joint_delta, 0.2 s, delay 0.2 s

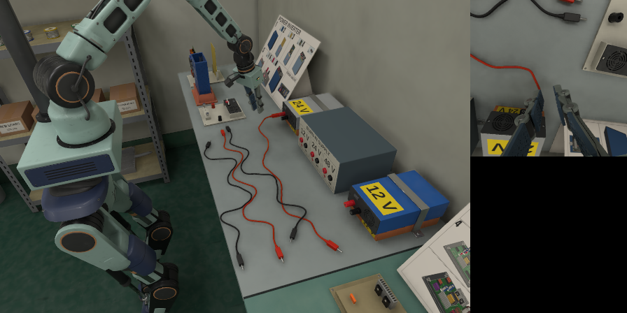R joints -29 53 -5 89 11 24 -10, 590 270 100, 23 12 -97, -46 89 0, 22. Torso joints 407. Base. Camera 267 -780 731, 16 76 -63, 96 -25 -7

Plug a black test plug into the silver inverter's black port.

R574478595548449484340500 B500500500
